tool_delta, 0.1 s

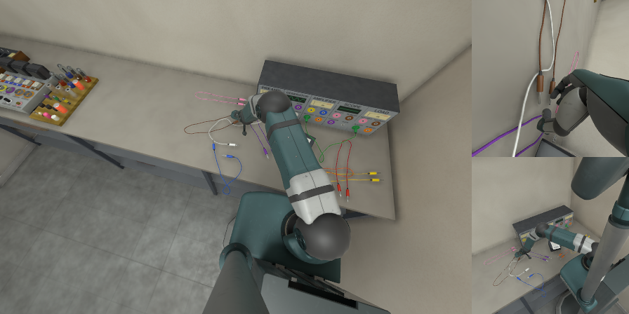R 38 893 667, 41 79 45, -85 16 50, 15, tips 17 26 107, 17 68 108, 6 44 74. Base. Camera 1778, 0 91 41, 100 0 0

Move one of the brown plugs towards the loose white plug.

R514525492491501515501t500500500i500500500m500500500 B500500500
